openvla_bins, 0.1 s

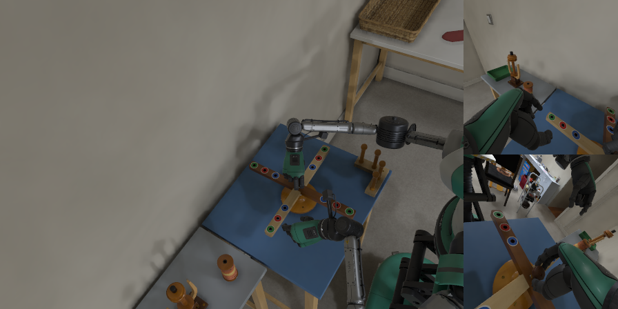R 251 100 1477, 14 59 79, -10 81 -58, 22, tips 15 29 124, 24 66 125, 6 66 125, -10 43 56, -22 42 51. L 201 219 1266, -10 -2 99, 93 -35 8, 28, tips 16 -17 125, 16 -77 126, 7 -43 74, -10 -40 66, -21 -39 59. Base. Camera 1401, -15 -58 -80

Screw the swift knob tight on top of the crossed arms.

128 129 129 128 128 128 20 128 128 128 128 128 128 128 128 128 128 128 128 128 128 128 128 128 128 128 128 128 74 128 128 128 128 128 128 128 128 128 128 128 128 128 128 128 128 128 128
